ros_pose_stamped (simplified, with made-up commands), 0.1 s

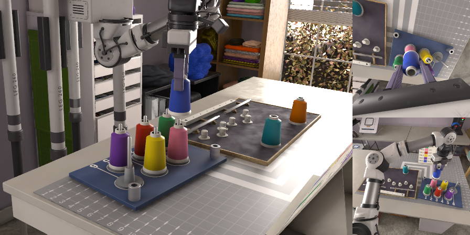R 719 -275 210, 0 0 -100, 43 -90 0, 43. Base. Camera 1244 -1022 436, -55 77 -32, 81 59 4
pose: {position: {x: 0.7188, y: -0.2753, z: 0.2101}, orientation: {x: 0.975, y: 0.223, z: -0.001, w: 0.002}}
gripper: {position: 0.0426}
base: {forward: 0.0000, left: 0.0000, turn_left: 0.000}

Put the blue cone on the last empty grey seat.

pose: {position: {x: 0.7132, y: -0.3342, z: 0.2181}, orientation: {x: 0.975, y: 0.223, z: 0.001, w: 0.004}}
gripper: {position: 0.0331}
base: {forward: -0.0003, left: 0.0000, turn_left: 0.000}
